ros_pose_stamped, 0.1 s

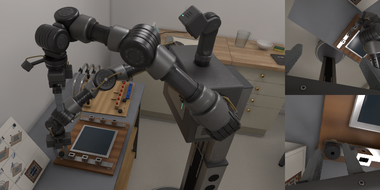R 657 -91 52, 0 0 -100, -100 -3 0, 37. L 594 98 538, 0 0 -100, 0 -100 0, 110. Base. Camera 502 821 1054, -21 -79 -58, -98 21 7
right_pose: {position: {x: 0.6572, y: -0.0911, z: 0.0523}, orientation: {x: 0.719, y: -0.695, z: -0.001, w: 0.001}}
right_gripper: {position: 0.0373}
left_pose: {position: {x: 0.5940, y: 0.0982, z: 0.5383}, orientation: {x: 1.000, y: 0.000, z: 0.000, w: 0.000}}
left_gripper: {position: 0.1100}
base: {forward: 0.0000, left: 0.0000, turn_left: 0.000}

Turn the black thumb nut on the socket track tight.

right_pose: {position: {x: 0.6574, y: -0.0911, z: 0.0530}, orientation: {x: 0.870, y: -0.493, z: -0.001, w: 0.001}}
left_pose: {position: {x: 0.5939, y: 0.0981, z: 0.5384}, orientation: {x: 1.000, y: 0.000, z: 0.000, w: 0.000}}
